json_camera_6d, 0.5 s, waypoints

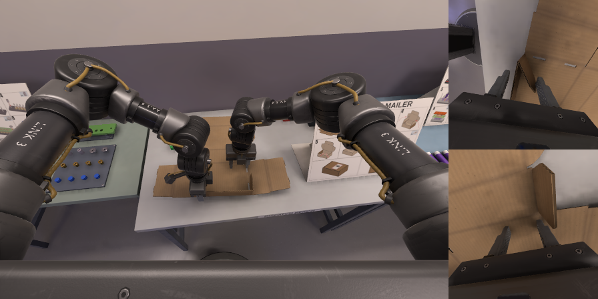R 62 65 780, 0 58 82, 100 -2 1, 55. L -82 147 677, 0 58 81, -2 -81 58, 55. Base. Head 0 54. Camera 687, 0 -58 -81
{"right": {"position": [0.062, 0.065, 0.780], "rotation": [-0.024, -0.815, 0.579, 1.000, -0.021, 0.012], "gripper": 0.055}, "left": {"position": [-0.082, 0.147, 0.677], "rotation": [-1.000, 0.018, -0.015, -0.023, -0.814, 0.581], "gripper": 0.055}, "base": [0.000, 0.000, 0.000], "head": [0.000, 0.951]}

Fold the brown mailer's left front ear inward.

{"right": {"position": [0.060, 0.071, 0.789], "rotation": [-0.022, -0.812, 0.583, 1.000, -0.017, 0.014], "gripper": 0.055}, "left": {"position": [-0.107, 0.131, 0.689], "rotation": [-1.000, 0.022, -0.004, -0.021, -0.810, 0.586], "gripper": 0.055}, "base": [0.000, 0.000, 0.000], "head": [0.000, 0.950]}
